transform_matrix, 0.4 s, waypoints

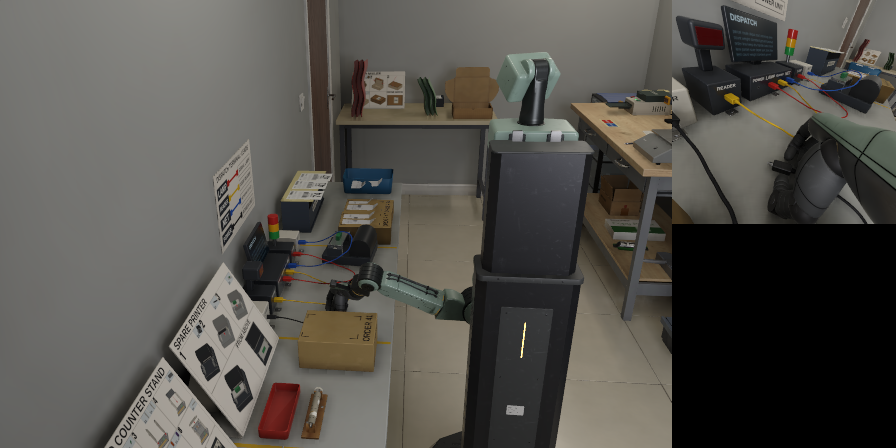R 110 560 -1, -13 37 -92, 95 32 0, 14, tips 22 33 129, 23 80 131, 8 52 89, -13 49 79. Base. Camera -1513 277 1059, 90 14 -40, 14 -99 -3
matrix: -0.297 0.946 -0.132 0.110 0.869 0.325 0.374 0.560 0.397 -0.003 -0.918 -0.001; gripper: 0.014; thumb: 0.022 0.033 0.129; index: 0.023 0.080 0.131; middle: 0.008 0.052 0.089; ring: -0.013 0.049 0.079
base: 0.000 0.000 0.000

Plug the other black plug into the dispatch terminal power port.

matrix: -0.297 0.946 -0.132 0.110 0.867 0.325 0.377 0.561 0.400 -0.002 -0.917 -0.002; gripper: 0.011; thumb: 0.022 0.036 0.129; index: 0.024 0.076 0.131
